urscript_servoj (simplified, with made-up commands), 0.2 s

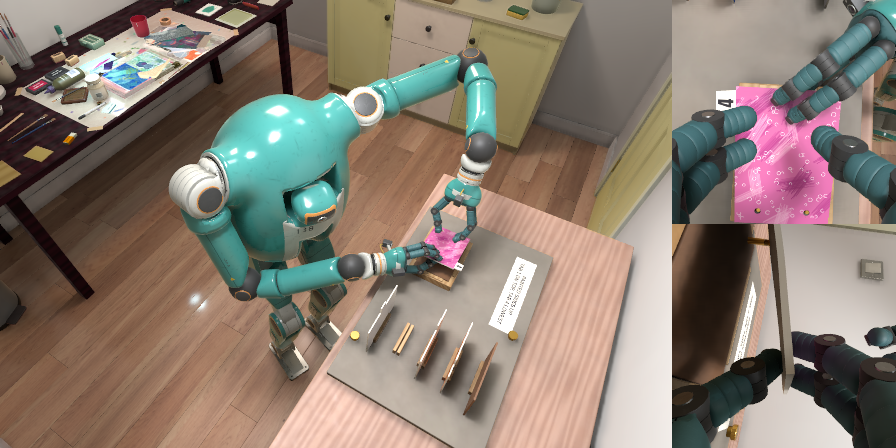R joints 22 2 -44 103 30 -26 -29, 387 213 95, 46 88 -8, -12 15 98, 0, tips 0 -8 145, 12 8 146, -12 8 146. L joints 69 97 -57 127 -71 59 -115, 382 248 178, 16 -40 -90, -94 -35 -1, 34, tips 0 26 145, 12 -25 147, -12 -25 146. Torso joints 476. Base. Camera 772 -441 1100, -50 40 -77, 62 78 0
right: servoj([0.3895, 0.0334, -0.7752, 1.8063, 0.5212, -0.4505, -0.5006])
right: rq_move(255)
right: set_thumb([0.000, -0.008, 0.145])
right: set_index([0.012, 0.008, 0.146])
right: set_middle([-0.012, 0.008, 0.146])
left: servoj([1.2072, 1.6948, -1.0019, 2.2175, -1.2463, 1.0275, -1.9988])
left: rq_move(187)
left: set_thumb([0.000, 0.026, 0.145])
left: set_index([0.012, -0.025, 0.147])
left: set_middle([-0.012, -0.025, 0.146])
set_torso([0.476])
set_base([0.000, 0.000, 0.0000])

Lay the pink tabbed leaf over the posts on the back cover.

right: servoj([0.3889, 0.0369, -0.7791, 1.7997, 0.5241, -0.4399, -0.5030])
right: rq_move(254)
right: set_thumb([0.000, 0.001, 0.140])
right: set_index([0.012, 0.001, 0.143])
right: set_middle([-0.012, 0.001, 0.143])
set_base([0.000, 0.000, 0.0001])
